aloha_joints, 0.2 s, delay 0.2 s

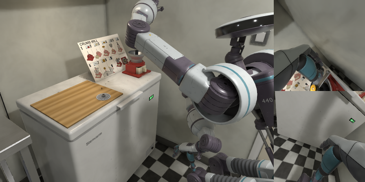R joints 93 -2 -131 130 -164 115 -44, 249 130 521, 0 0 -100, 100 8 0, 119, tips 21 -14 152, 30 130 154, 6 130 154. L joints 147 12 -88 62 77 -80 49, 949 -63 1141, 0 0 -100, -100 2 0, 13, tips 22 -40 152, 34 -72 154, 8 -75 154. Torso joints 268. Base. Camera -237 824 1428, 72 -51 -47, -57 -82 1
[2.568, 0.213, -1.535, 1.082, 1.344, -1.405, 0.863, 0.11, 0.022, -0.040, 0.152, 0.034, -0.072, 0.154, 0.008, -0.075, 0.154, 1.629, -0.041, -2.281, 2.263, -2.868, 2.011, -0.763, 1.00, 0.021, -0.014, 0.152, 0.030, 0.130, 0.154, 0.006, 0.130, 0.154, 0.268, 0.000, 0.000, 0.000]

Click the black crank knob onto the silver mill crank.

[2.547, 0.196, -1.573, 1.094, 1.320, -1.375, 0.923, 0.00, 0.023, -0.063, 0.144, 0.031, -0.060, 0.150, 0.008, -0.062, 0.149, 1.630, -0.041, -2.281, 2.264, -2.869, 2.011, -0.763, 1.00, 0.021, -0.014, 0.152, 0.030, 0.130, 0.154, 0.006, 0.130, 0.155, 0.268, 0.000, 0.000, 0.000]
